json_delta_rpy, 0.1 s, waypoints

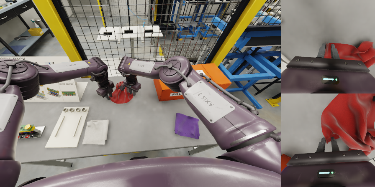R 597 5 14, 0 0 -100, 62 79 0, 20. L 583 173 13, 0 0 -100, 81 -59 0, 19. Base. Head -6 53. Camera 130 -6 627, 60 -6 -80, -10 -100 0

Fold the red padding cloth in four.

{"right": {"position": {"x": -0.5, "y": -0.5, "z": -1.8}, "rotation": {"roll": -0.2, "pitch": 0.2, "yaw": -0.3}, "grip": 0.13}, "left": {"position": {"x": -1.2, "y": 0.9, "z": -2.8}, "rotation": {"roll": 0.0, "pitch": -0.1, "yaw": 0.4}, "grip": 0.13}, "base": {"forward": 0.4, "left": -0.2, "turn_left": 0.0}, "head": {"pan": 0.5, "tilt": -0.1}}
